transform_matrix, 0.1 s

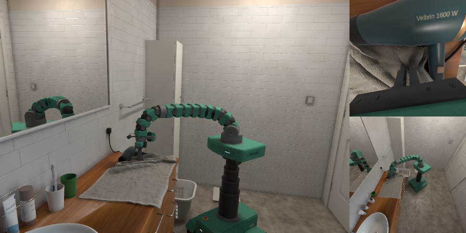R 725 -180 212, 6 0 -100, -62 -79 -3, 9. Camera 1345 1153 799, -55 -81 -20, -83 55 3
matrix: 0.784 -0.618 0.059 0.725 -0.619 -0.785 -0.004 -0.180 0.049 -0.033 -0.998 0.212; gripper: 0.009

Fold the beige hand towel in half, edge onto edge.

matrix: 0.753 -0.655 0.071 0.726 -0.656 -0.755 -0.012 -0.184 0.062 -0.038 -0.997 0.240; gripper: 0.004
